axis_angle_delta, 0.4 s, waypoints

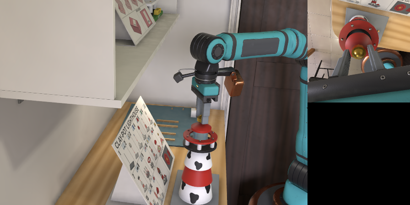R 320 622 1073, 0 0 -100, 74 -67 0, 38. Camera -151 1630 1557, 51 -78 -37, -83 -56 3

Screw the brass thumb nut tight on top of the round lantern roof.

position: 0.0 0.0 0.0; rotation: -0.02 0.00 1.00 3.5; gripper: 0.0
